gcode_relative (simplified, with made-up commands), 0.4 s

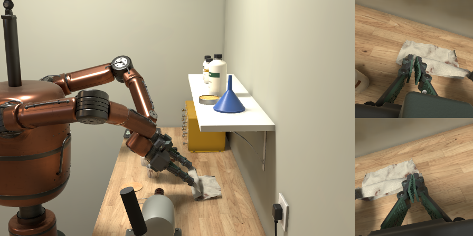R 718 -143 87, 78 0 -62, 0 -100 0, 1. L 717 26 88, 78 0 -62, 0 -100 0, 7. Camera 649 -1678 811, 1 96 -28, 100 -2 -1

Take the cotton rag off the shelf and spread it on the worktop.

T1 G91 G1 X-36.9 Y-0.3 Z-30.7 A-0.3 B5.7 C0.0 S0.0
T2 G91 G1 X-37.0 Y-0.4 Z-31.1 A-0.1 B5.3 C0.3 S6.7
